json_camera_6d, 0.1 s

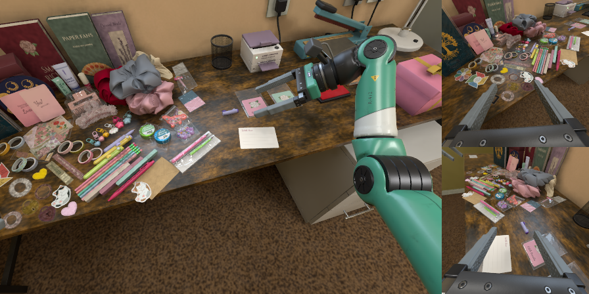R 101 -119 535, -81 23 54, 15 -81 57, 80. L -431 129 362, 17 -33 93, 98 17 -12, 80. Base. Camera 466, 0 -57 -82
{"right": {"position": [0.101, -0.119, 0.535], "rotation": [-0.567, -0.538, -0.624, 0.145, -0.811, 0.567], "gripper": 0.080}, "left": {"position": [-0.431, 0.129, 0.362], "rotation": [0.118, -0.929, -0.350, 0.979, 0.168, -0.116], "gripper": 0.080}, "base": [0.000, 0.000, 0.000]}

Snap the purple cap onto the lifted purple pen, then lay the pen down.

{"right": {"position": [0.100, -0.118, 0.535], "rotation": [-0.566, -0.538, -0.624, 0.146, -0.811, 0.567], "gripper": 0.080}, "left": {"position": [-0.432, 0.130, 0.362], "rotation": [0.119, -0.930, -0.348, 0.979, 0.169, -0.116], "gripper": 0.080}, "base": [0.019, -0.038, 0.073]}
